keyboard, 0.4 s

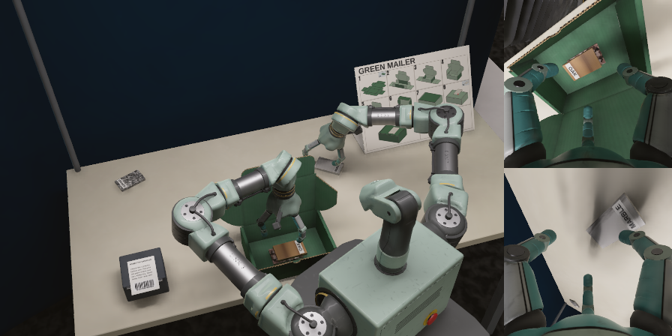R 174 1337 1418, -26 90 36, -23 31 -92, 102, tips 0 -60 147, 51 29 147, -50 29 147. L 33 1279 1043, 0 100 0, -96 0 -28, 97, tips 0 56 147, 49 -28 146, -49 -28 146. Base. Camera 1409, -3 70 71, 100 4 0

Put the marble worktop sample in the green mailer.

R> d10 r3 s11 k11 e24 j4 x4 thumb 0 2 -1 index 3 2 0 middle -4 2 0
